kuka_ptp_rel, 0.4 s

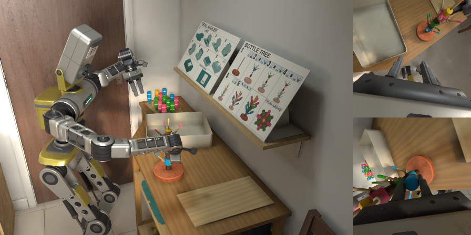R joints 87 33 -94 63 -53 69 11, 561 -116 159, -4 62 -78, 16 -77 -62, 31. L joints 102 61 -59 134 -73 97 59, 327 171 350, 35 -23 -91, -34 -94 11, 46. Torso joints 393. Base. Camera 706 -1365 1047, -10 88 -47, 99 12 1

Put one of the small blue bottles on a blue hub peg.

R: PTP_REL {A1 -0.74, A2 0.28, A3 0.45, A4 0.84, A5 -0.27, A6 -0.52, A7 0.25}
R: GRIP(43.4)
L: PTP_REL {A1 -7.74, A2 20.94, A3 1.47, A4 0.05, A5 2.23, A6 -1.60, A7 -13.05}
